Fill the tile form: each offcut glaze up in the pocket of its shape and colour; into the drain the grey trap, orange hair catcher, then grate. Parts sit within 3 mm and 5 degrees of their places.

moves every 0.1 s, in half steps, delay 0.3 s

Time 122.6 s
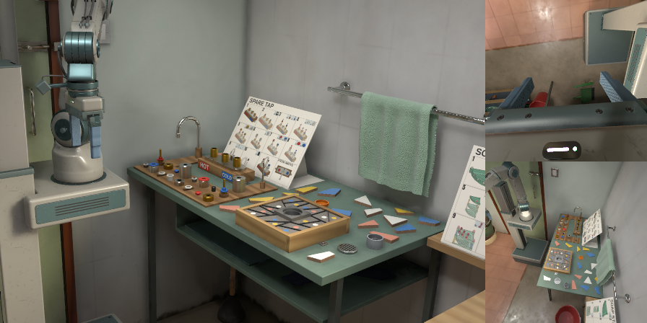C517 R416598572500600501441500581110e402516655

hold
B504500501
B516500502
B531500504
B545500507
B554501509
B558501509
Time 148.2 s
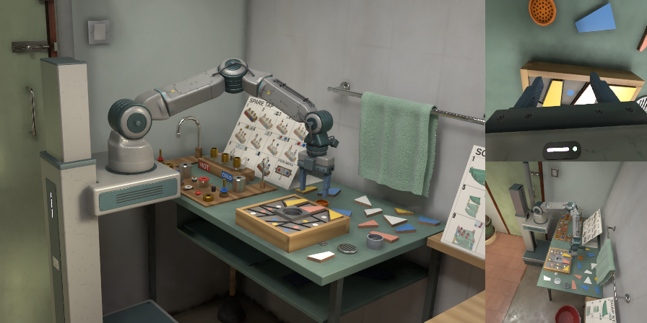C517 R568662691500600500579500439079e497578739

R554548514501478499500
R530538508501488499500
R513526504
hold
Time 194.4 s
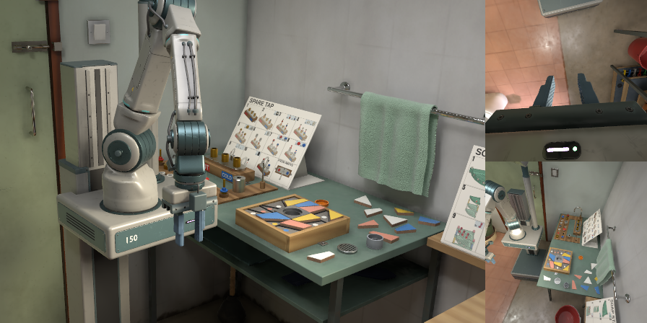C517 R481639539500600499581500559037e464519599

B568500501
B564500500
B559500500
B553500500
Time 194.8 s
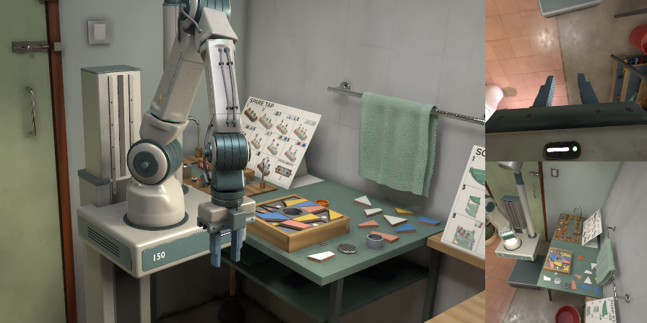C517 R501639516500600499581500559037e484519577

B547500501
B540500501
B533500500
B524500500
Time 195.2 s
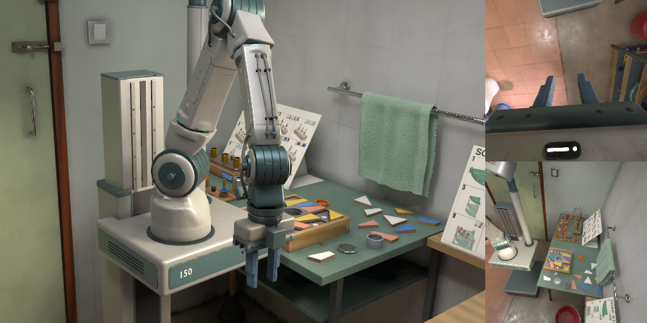C517 R519639497500600500581500559037e502519558

B515500500
B506500500
B501500503
B500500509
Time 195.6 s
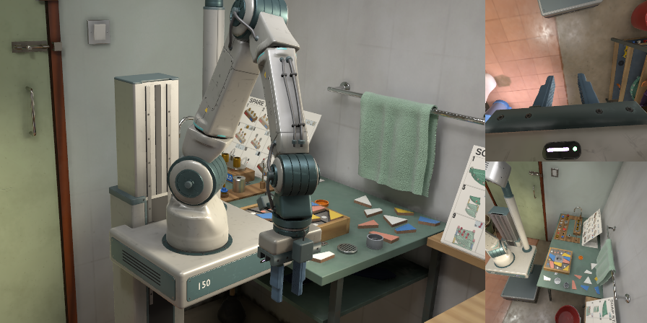C517 R529639486500600500581500559037e512519546

B500500517
B500500524
B500500531
B501500537
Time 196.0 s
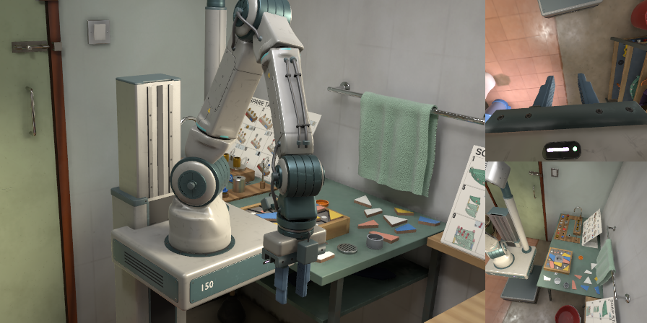C517 R530639486500600499580500560037e513519546

R501500501 B501500543
B500500549
B500500555
B500500561
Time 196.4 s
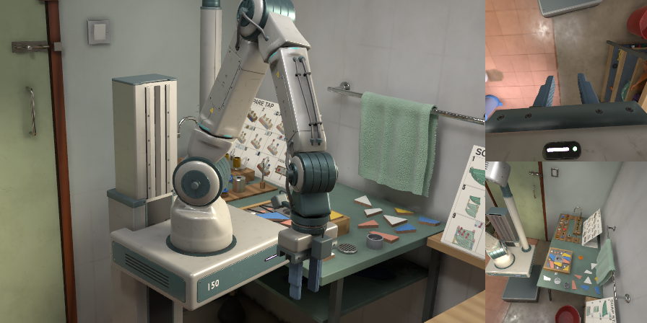C517 R537639491500600499575500566037e515519550

B500500565
B500500570
B501500574
R500500500501498501500 B501500578
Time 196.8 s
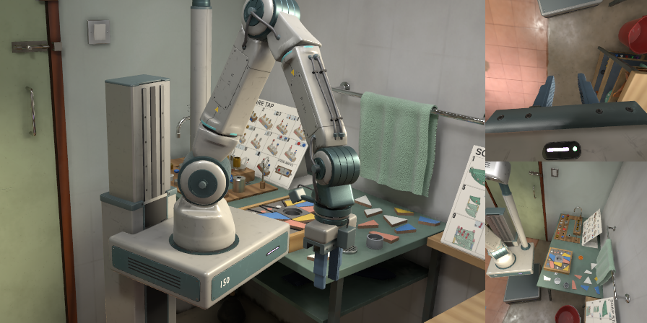C517 R550639503500600499564500577037e518519557

B501500581
R500500500500500500500 B500500583
B500500585
B500500587
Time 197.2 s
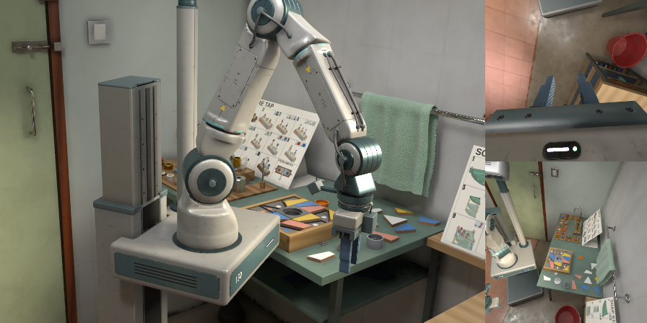C517 R564639523500600500542500591037e521519569

B501500588
B501500588
B500500587
B500500587
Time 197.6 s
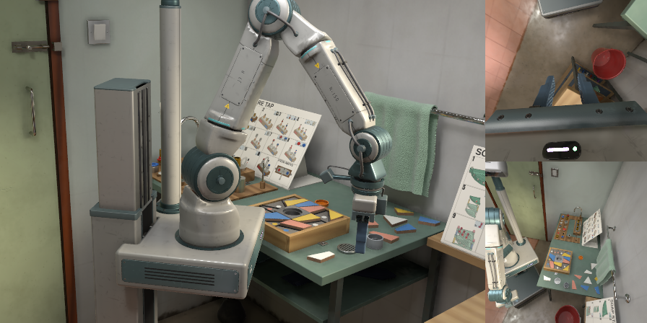C517 R573639544500600500522500598037e521519578

B500500585
B501500583
B501500580
B501500577
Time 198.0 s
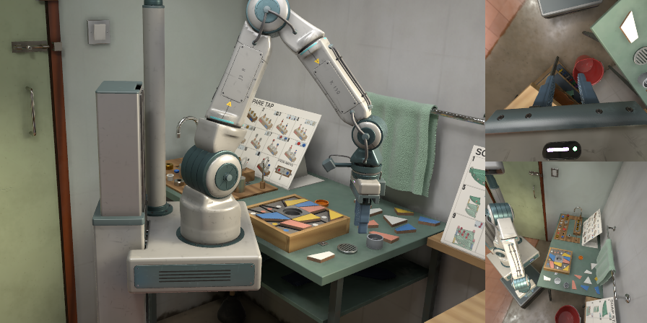C517 R576639574500600500493500600037e516519593

B500500573
B500500568
B500500563
B500500558
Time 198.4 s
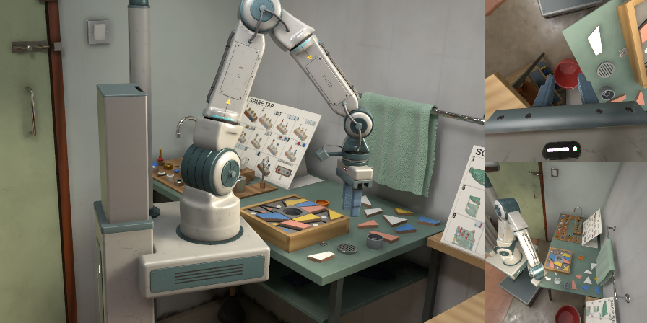C517 R574639595500600500473500596037e512519601

B500500553
B500500547
B501500540
B501500534
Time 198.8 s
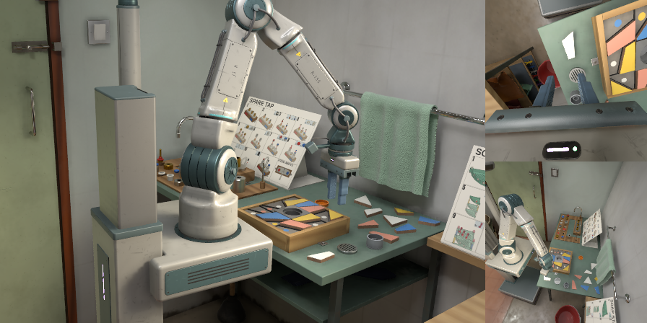C517 R568639614500600500455500589037e506519607

R501500499 B500500527
B500500521
B500500513
B500500506
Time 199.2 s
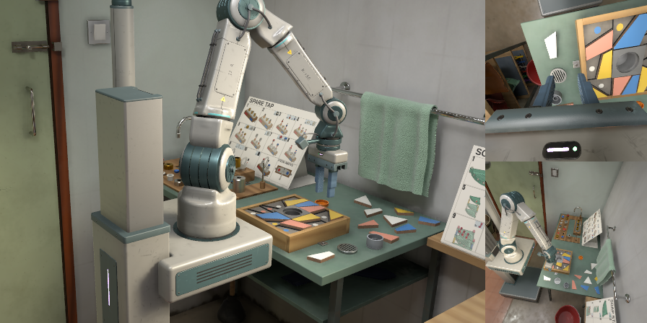C517 R562639626500600500444500583037e501519611

hold
hold
hold
R517508505500510500507 B500500500
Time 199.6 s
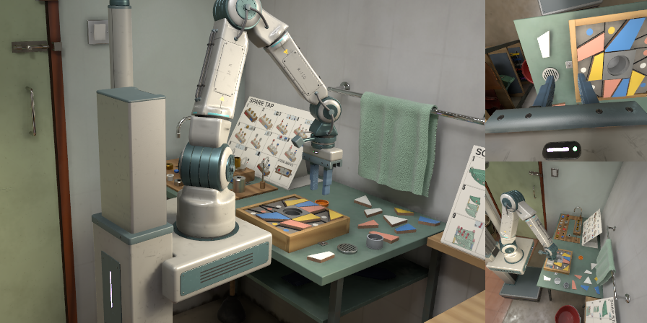C517 R560639630500600500441500580037e500519613

R537518512500522500500
R561530523500536500500
R578540530500548500500
R591550534500556500500
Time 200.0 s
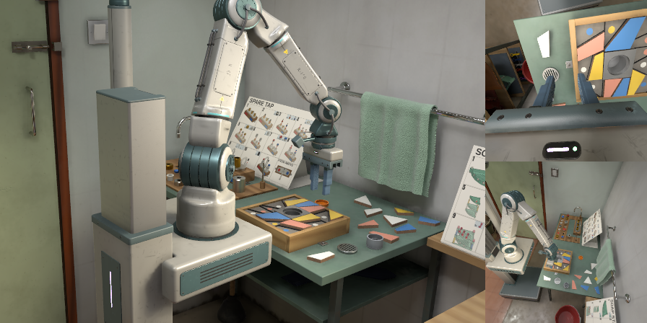C517 R561640630500600500443500582042e501520614

R597556536501560499500
R599560536501560499500
R597564536501560499500e571594567
R595570535501558499500
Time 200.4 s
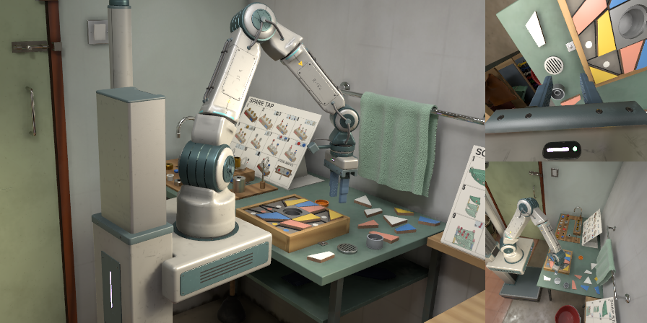C517 R576648636499600499472500596044e512530630

R591570534501556499500
R579562529501548499500
R565554524501538499500
R539540517501524499500
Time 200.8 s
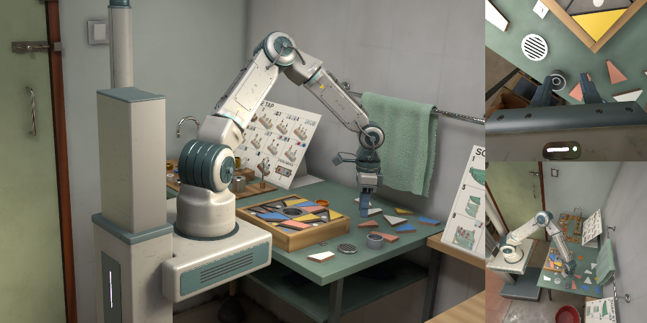C517 R597662644499600499516501599044e528550644

R519528506501512499500
R506514503
hold
R500500500499500499500
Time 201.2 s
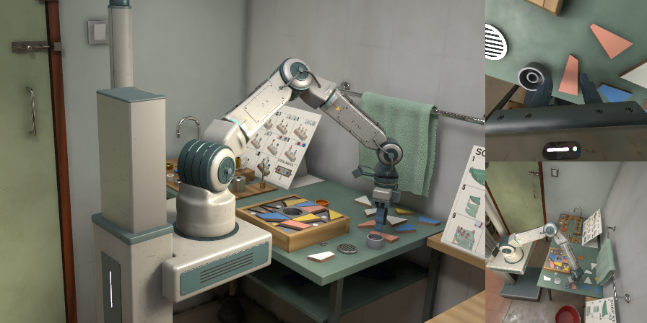C517 R610674649499600500543501590044e538566649

hold
hold
R503512500500502500500
R504524501
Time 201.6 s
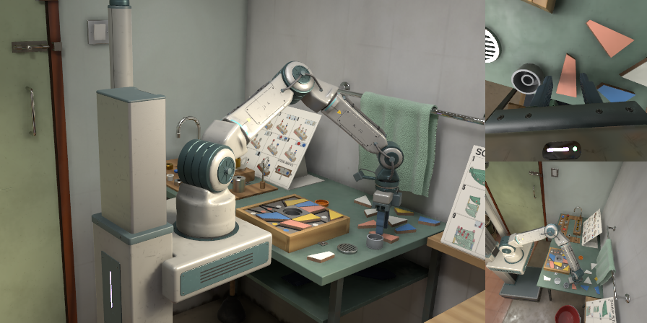C517 R611675650500600500545500589044e539567649

R501524501
R500516500
R499510501
R500506500500500500496
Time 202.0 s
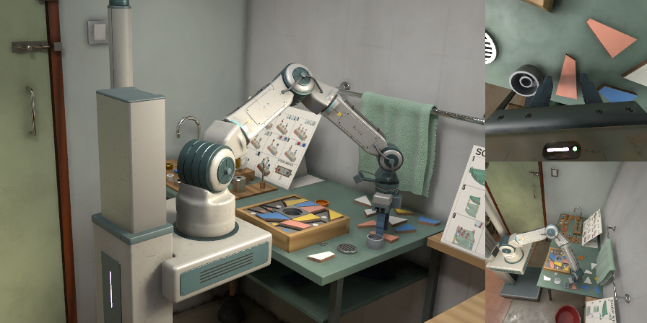C517 R611679650500600499546500589044e540570649

R500500500
R500498500500500500496
hold
R500500500500500500496
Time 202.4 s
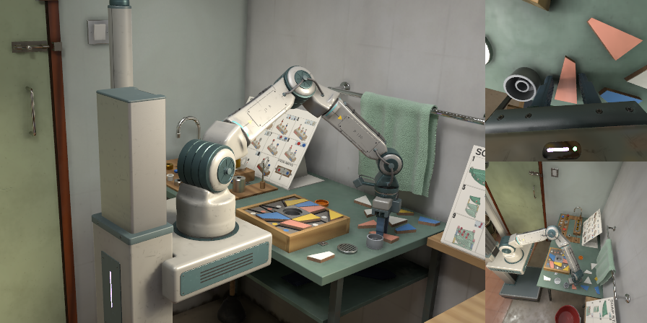C517 R611680650500600499545500589040e540571650

R500500500
R500500500500500500496
hold
R500498500500500500496
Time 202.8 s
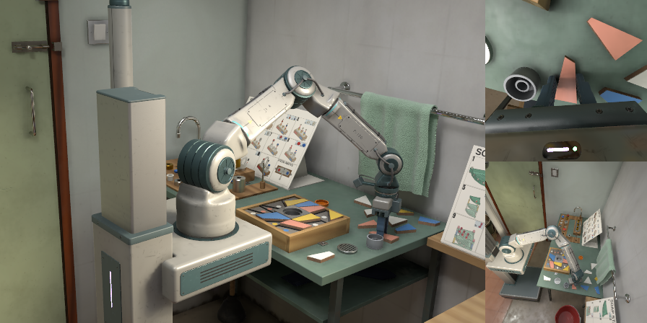C517 R611680650500600499545501589032e540571650

R500486500
R496472502500498500496e487484502
R479458505500480500500e476466500
R459450509500460500500e464446495
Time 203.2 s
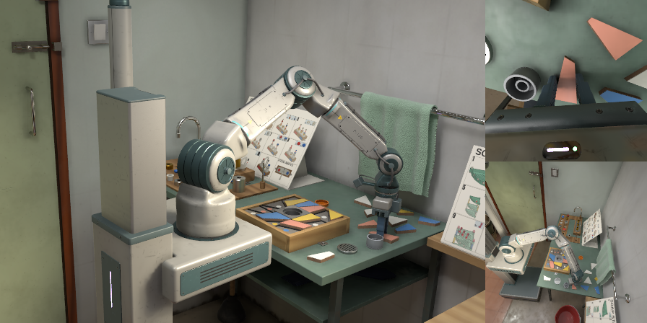C517 R611680650500600499545501589031e540571650

R441436511500440500500e450426487
R427430515500426500500e440416480
R419446518499418501500
R413470518499414501500
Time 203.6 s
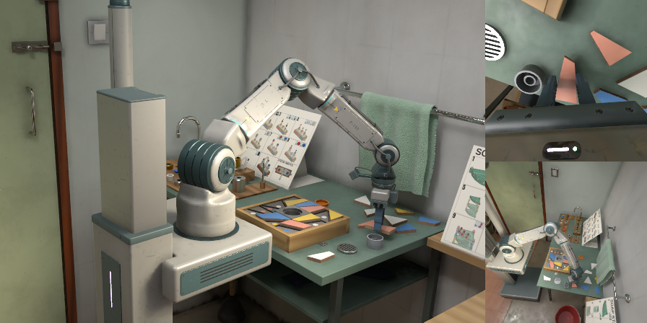C517 R607672651500600500532500595031e536563649

R413488518499412501500
R413490518499410501500
R413492518499410501500
R410494518499410501500e462460473
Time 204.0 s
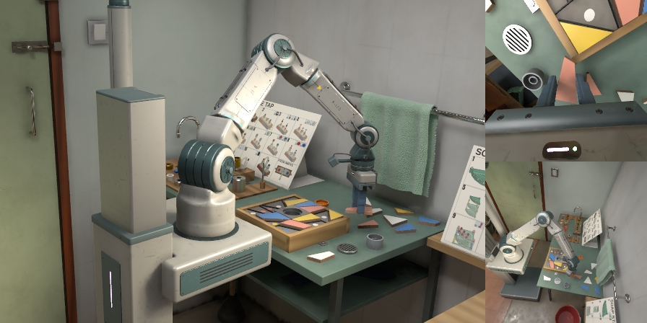C517 R588661655500600500467500594031e521544642

R410498518500412500500e465466476
R412498520501412501500e468470476
R412500520500412503500e473474476
R413502518499410501500
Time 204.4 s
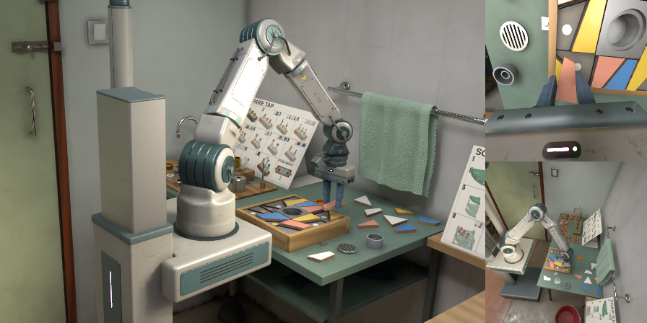C517 R572660658500600500420501560031e515537638

R412504520500410500500
R412504520500412500500
R413506518500412500500
R413508518500412500500
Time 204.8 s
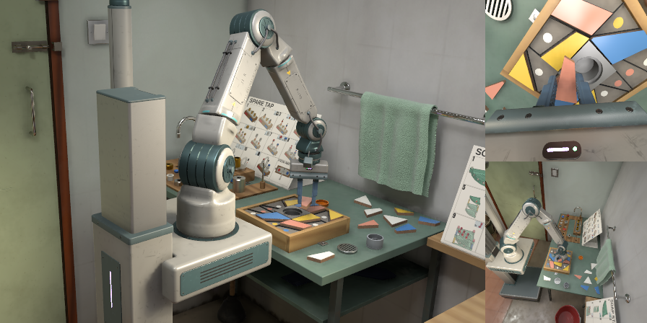C517 R553660661500600500400500499031e509531633

R424508515499424501500
R438508511499438501500
R459512509501460501500
R478518504501478501500
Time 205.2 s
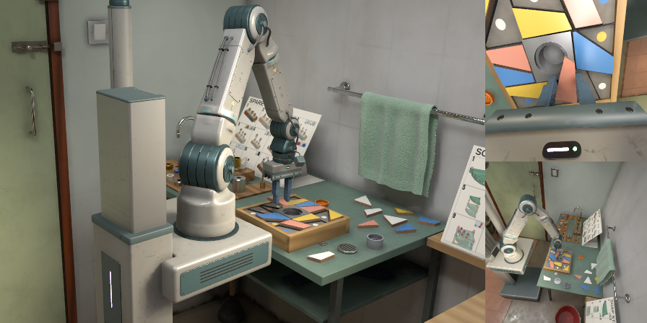C517 R532662665501600500427500432031e504528630

hold
R499504501
R500500500
hold
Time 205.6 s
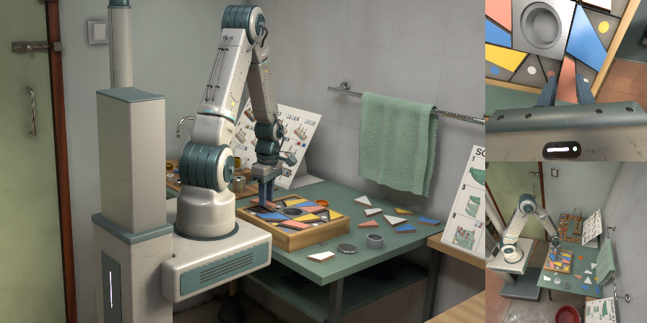C517 R524664667500600500446500416031e504528631

hold
R500504500500502500500
R499510501
R499514501500502500500
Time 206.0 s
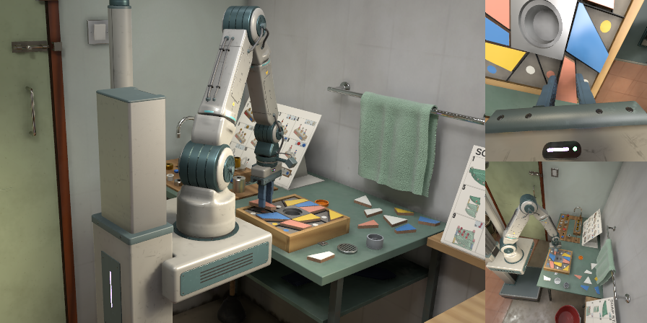C517 R524665667500600500447500415031e504529631

R499514501e496510516
R500514500e498508514
R500512500
hold
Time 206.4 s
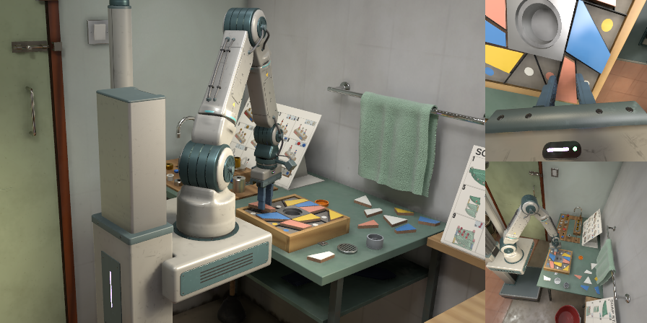C517 R524667667500600500446500416031e505530633

R501502499
hold
R500502500500500500505
R500502500500500500510
R500502500500500500506
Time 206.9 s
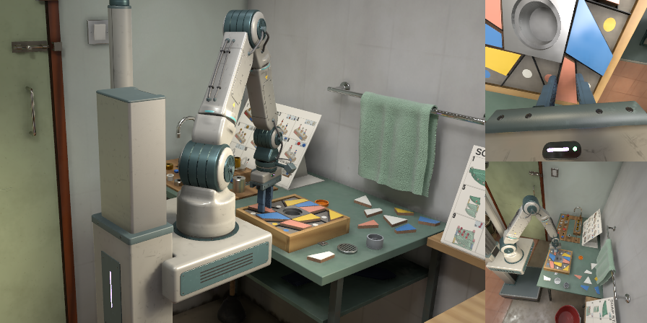C517 R524669667500600500446500416031e505531635

R500498500
R501488499
R506476500
R528470501
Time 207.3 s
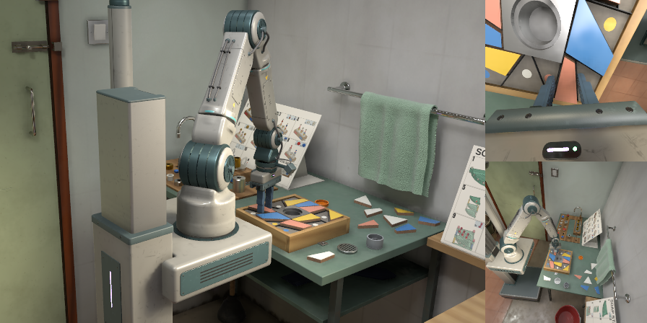C517 R524670667500600500446500416036e505531635

R560470506500498500540
R597476510500496500540
R621484513500496500540
R634490513500496500540
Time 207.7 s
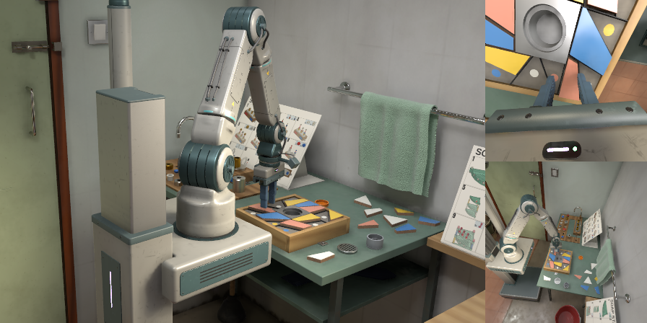C517 R528665667500600500446500416036e505529632

R637492513500494500540
R635494512499494499524e564538510
R635496512499494499500e563542511
R634500513e567550510
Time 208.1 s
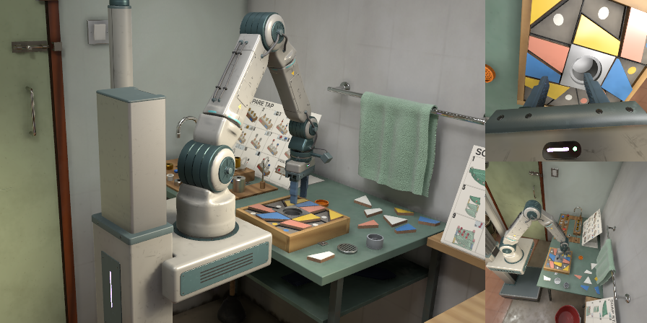C517 R553661671500600500449500414072e516532630

R635504512501496499500e571558508
R634514513501494499500e574568508
R631522514501494499500e578580509
R629536512500496500500e578594509
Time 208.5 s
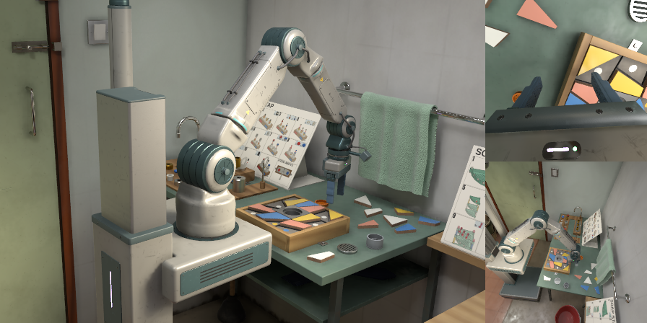C517 R586661674500600499453499412081e534545633

R625544511501496499500e577608511
R608546512501496499500
R585540510501496499500
R553532507
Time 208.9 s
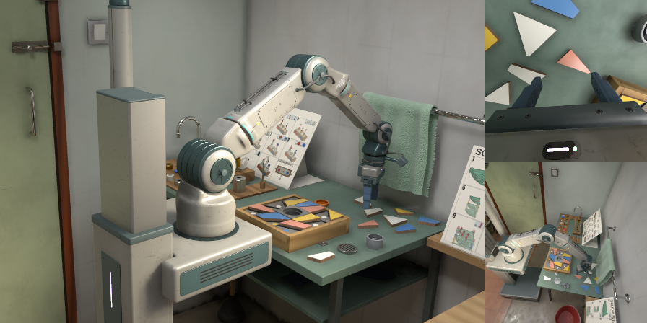C517 R610666676499600499456499410081e547558634

R529526504
R510516504
hold
hold
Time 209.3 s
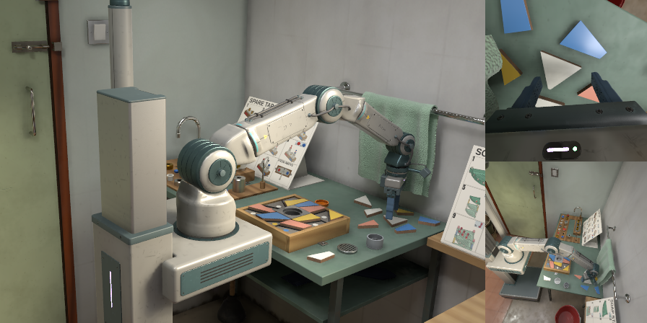C517 R626674678499600500458499409081e558579635

hold
hold
R500510500
R503522500500502500500
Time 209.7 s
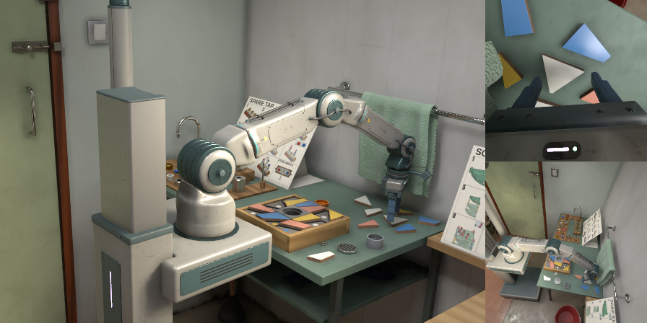C517 R627675679500600500458500409081e559581635

R503524500
R503516500
R500508500
R500504500500500500496
hold
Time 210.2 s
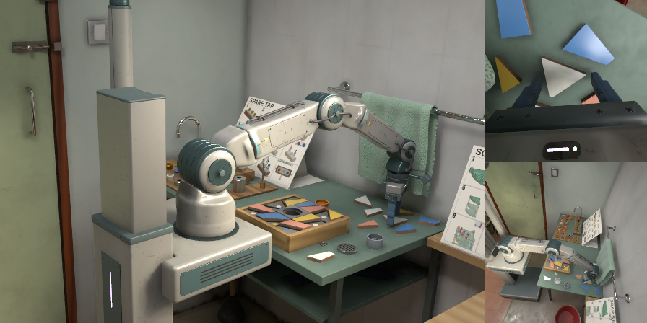C517 R627679679500600500457500410081e560585635

R499500499500500500496
hold
R500500500500500500496
hold
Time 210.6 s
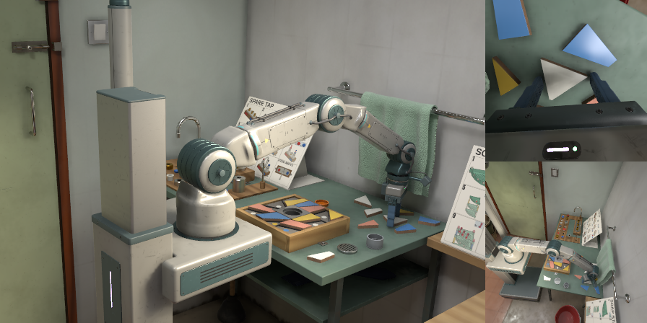C517 R627680679500600500457500410077e560585635

R500500500500500500496
hold
R500498500500500500496
R500486500
